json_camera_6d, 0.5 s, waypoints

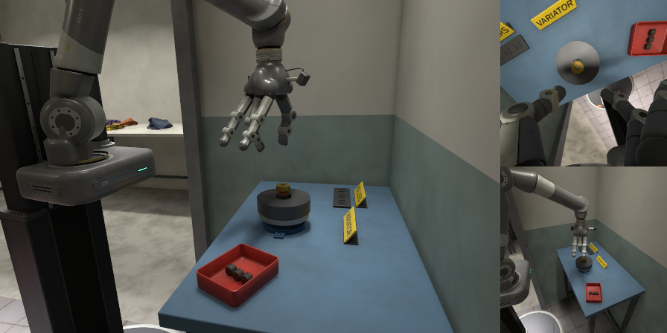R 52 -65 752, 5 97 25, -71 21 -68, 60, tips 0 -43 175, 30 123 159, 0 40 178, -30 125 157. Base. Camera 361, -4 -96 -26
{"arm": {"position": [0.052, -0.065, 0.752], "rotation": [0.707, 0.148, -0.692, -0.706, 0.212, -0.676], "gripper": 0.060, "thumb": [0.000, -0.043, 0.175], "index": [0.030, 0.123, 0.159], "middle": [0.000, 0.040, 0.178], "ring": [-0.030, 0.125, 0.157]}, "base": [0.000, 0.000, 0.000]}

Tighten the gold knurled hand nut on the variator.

{"arm": {"position": [0.047, -0.074, 0.750], "rotation": [0.792, 0.127, -0.597, -0.609, 0.230, -0.759], "gripper": 0.060, "thumb": [0.000, -0.043, 0.176], "index": [0.030, 0.125, 0.157], "middle": [0.000, 0.041, 0.178], "ring": [-0.030, 0.124, 0.157]}, "base": [0.000, 0.000, -0.001]}
